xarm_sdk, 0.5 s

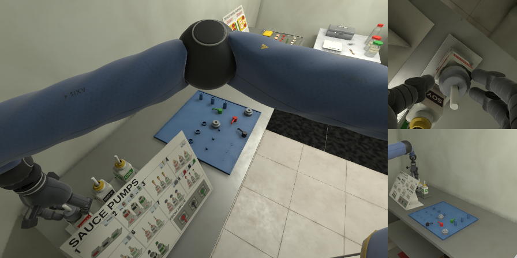R 900 189 138, 0 -1 -100, 84 55 -1, 53, tips 0 -38 177, 15 37 179, -15 37 178. Base. Camera 479 161 729, 35 -58 -74, -85 -52 1
arm.set_servo_cartesian([899.7, 188.6, 137.5, -179.6, 0.3, 123.1])
arm.set_gripper_position(294)
arm.move_thumb(0.0, -38.0, 176.5)
arm.move_index(15.2, 37.3, 178.6)
arm.move_middle(-15.2, 37.0, 178.0)
base.move(0.0, 0.0, 0.0)

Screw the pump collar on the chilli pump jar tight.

arm.set_servo_cartesian([902.1, 186.7, 137.6, -179.6, 0.2, 184.2])
arm.set_gripper_position(296)
arm.move_thumb(0.0, -37.9, 176.5)
arm.move_index(15.2, 37.5, 178.5)
arm.move_middle(-15.2, 37.3, 177.9)
